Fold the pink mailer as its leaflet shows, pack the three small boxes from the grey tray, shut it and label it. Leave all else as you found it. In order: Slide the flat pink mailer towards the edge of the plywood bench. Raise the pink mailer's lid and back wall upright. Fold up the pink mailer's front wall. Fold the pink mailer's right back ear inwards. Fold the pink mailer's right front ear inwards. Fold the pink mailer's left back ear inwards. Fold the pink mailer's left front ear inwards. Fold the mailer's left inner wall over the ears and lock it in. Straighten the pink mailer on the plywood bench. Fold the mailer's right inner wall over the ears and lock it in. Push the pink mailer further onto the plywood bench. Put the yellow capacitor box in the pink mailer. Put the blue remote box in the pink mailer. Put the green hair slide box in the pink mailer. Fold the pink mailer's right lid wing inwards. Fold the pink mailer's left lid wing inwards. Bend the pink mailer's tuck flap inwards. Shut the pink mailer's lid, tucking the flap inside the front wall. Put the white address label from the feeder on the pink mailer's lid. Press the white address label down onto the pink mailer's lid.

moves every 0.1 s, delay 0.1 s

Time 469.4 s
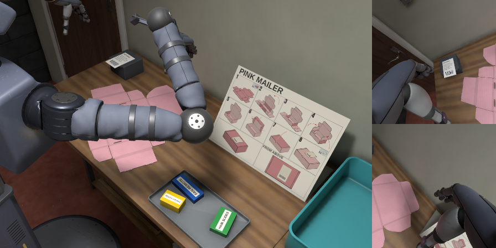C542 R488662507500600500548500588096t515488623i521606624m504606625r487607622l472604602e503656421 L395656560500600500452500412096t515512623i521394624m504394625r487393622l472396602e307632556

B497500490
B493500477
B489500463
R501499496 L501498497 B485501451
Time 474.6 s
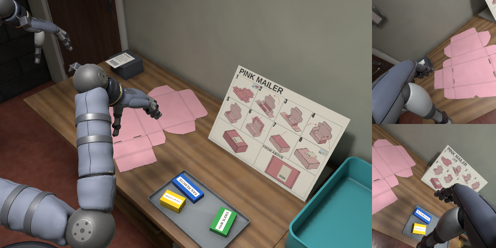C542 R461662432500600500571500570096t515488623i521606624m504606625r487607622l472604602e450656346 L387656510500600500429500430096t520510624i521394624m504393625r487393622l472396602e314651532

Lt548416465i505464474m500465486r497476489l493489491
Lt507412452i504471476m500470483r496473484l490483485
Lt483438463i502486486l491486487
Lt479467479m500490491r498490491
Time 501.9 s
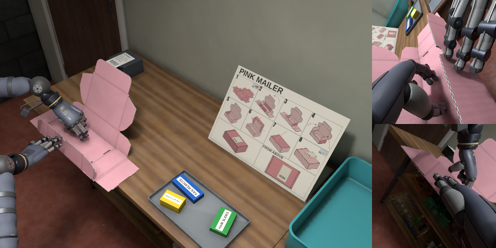C542 R367740462508596526527473593029t556603575i527644597m502651605r481646594l460623586e377727353 L393738500515598516420503560046t516484625i524422626m506423625r490460566l478461560e291682497

R499489462 Lt500499500
R511485459
R521483462499501501500e522486465
R529483469
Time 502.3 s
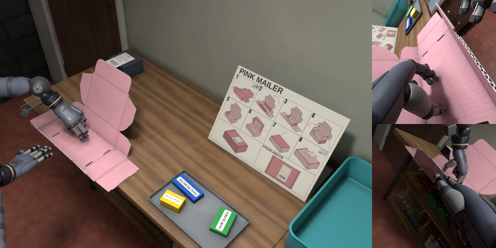C542 R366735445508596525527474593029t556603575i527644597m504651605r482645597l460623586e378726339 L393738500515598516420502559046t516484625i524422626m506423625r490460566l478461560e291682497

R539485483499502501500 Lt499500500
R546488495498503502500 Li502498500
R550489502498504502500
R551490504498504502500
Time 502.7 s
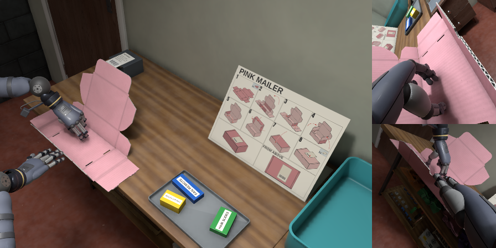C542 R382728436507597524530475592029t556603575i527644597m504651605r482645597l460623586e390718330 L393738500515598516420502559046t516484625i524422625m506423625r490460566l478461560e291682497

R551490505498504502500 Lt499499500i501499500
R551490505498504502500
R550490504498504502500
R550490504499504502500
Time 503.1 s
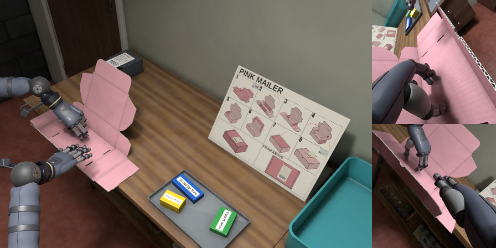C542 R403723437505598520536479591029t556603575i527644597m504651605r482645597l460623586e401711331 L393738500515598516420502559047t515485625i524421625m506423625r490460566l478461560e291682496

R550490504499504502500 Li500500501
R547491504499504502500 Lt499498500i500501501
R529495503499503501500
R510499502
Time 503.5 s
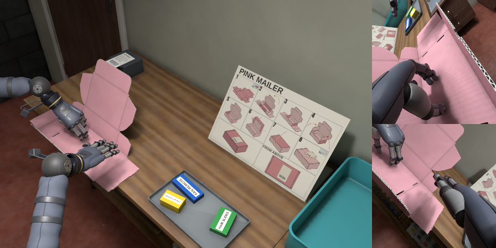C542 R424719439503598518542482589029t556603575i527644597m504651605r482645597l460623586e409704333 L393738500515598516420503560047t515485625i524422625m506423625r490460566l478461560e291682496

R501501501
Lt500497499
Li501501500
hold
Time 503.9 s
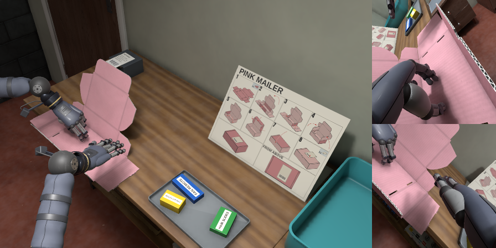C542 R427718439503598518543483588029t556603575i527644597m504651605r482645597l460623586e409704334 L393738500515598515420503560047t514484624i524422626m506423625r490460566l478461560e291682496

R501502502 Lt501499500
R501503503
Lt501500501
hold
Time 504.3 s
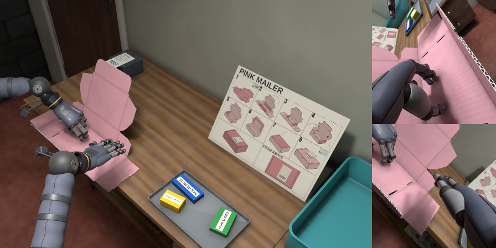C542 R427718439503598518543483588029t556603575i527644597m504651605r482645597l460623586e409704334 L393738500516598515420504560044t514482624i524422625m506423625r490460566l478461560e291682496

hold
hold
Rt516489504i499498502m500504495 Lt501502500
Rt530461518i497493506m500496501r501498502l501500500
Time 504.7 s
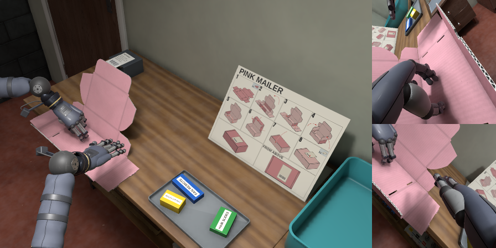C542 R427719439503598518543483588029t556603575i527644597m504651605r482645597l460623586e409704334 L393738500515598516420503560044t515482624i524422625m506423625r490460566l478461560e291682496

Rt521427534i495489508m500490503r503493505l504501499
Rt485402537i495489508m500480506r504492505l507502498 Li500501501
Rt440400520m500485501r504492503l508502498 Lt502502501
Rt438429501m500491499l506501499 Lt502503501
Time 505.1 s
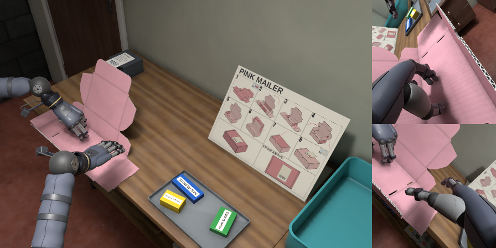C542 R427719439503598518543483588070t584554600i523635604m504644608r484640601l462623585e409704334 L393738500515598515420503560045t515482624i524423625m506423625r490460566l478461560e291682496

Rt457461489m500497498r501496501l503501499
Rt482484490i500499500r500497501
Rt494494494m500499500 Lt502503500i501500500
Rt497498497
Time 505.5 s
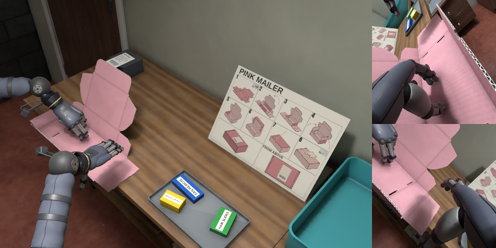C542 R427719439503598518543482588096t518465609i521630607m504631608r487632604l469625583e409704334 L393738499515598515420503560045t515483625i524424626m506423625r490460566l478461560e291682496

R504501504499500501500t499504503i500495505m500495505r500494505l502496505
R517500513495501503500t499512509i500488510m500488510r500488510l503490511 Lt502503500
R529500523492501506500i500488510m500488510r500488510 Li500499500
R534499528490502508500t500509507i500487509m500487509r500488509l501490509 Lt502503500
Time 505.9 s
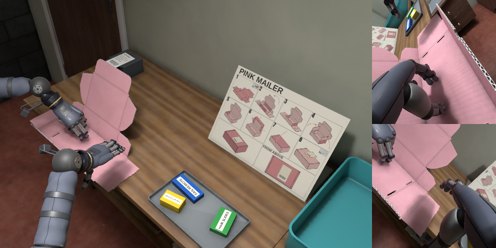C542 R430719441501599515544486589096t515468610i521625612m504626613r487626609l471621588e411703338 L393738499516598516420503560045t515483624i524423626m506423625r490460566l478461560e291682496

R534500528490502507500t500505504i500487508m500487508r500488508l500490508
R532503527491501506500t500504502i500487507m500487506r500487507l500490508
R528507526493501506500t500504502i500487505m500488504r500487504l500489508
R520513525496501504500t500505503i500495503m500490502r500489502l501491506
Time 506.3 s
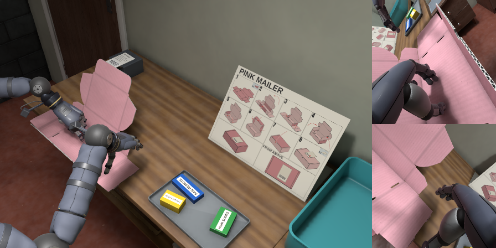C542 R444719452490599501546504589096t515478618i521609623m504609624r487611620l472609599e416697359 L393738500515598515420503560045t515483624i524423625m506423625r490460566l478461560e291682496

R512519522497501501500t500507504i500498501m500496501r500495500l500496502
R506521520t500508504i500497500m500497500r500497500l500498501 Lt502503501
R501520519t500511504r500499500 Li501499500
R496517517t500505501i500495501m500498500 Lt502504501
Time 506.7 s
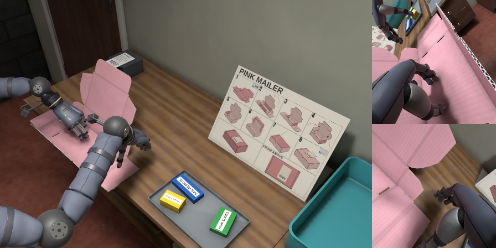C542 R449725462486599495547511588096t515485622i521602625m504601625r487601621l472599605e416694371 L393738500515598515420503560045t515483624i524423625m506423625r490460566l478461560e291682496

R493513516t500518503i500489502m500494500
R491510515t500503500i500501500m499500500
R490509513
R489508512t500495499m500503500
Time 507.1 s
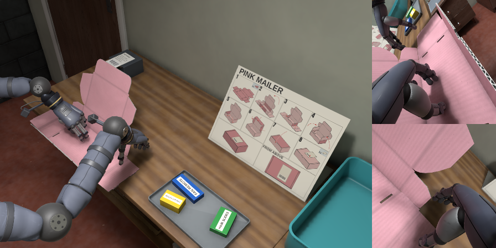C542 R447731468486599496547510588082t515498625i521593627m504597625r488600622l472598605e413695377 L393738500515598516420502560045t515483624i524423625m506423625r490460566l478461560e291682496

R488506508
R485499497501500500500
R481492487502500499500 Lt502505500
R478489483503501499500 Li500500501
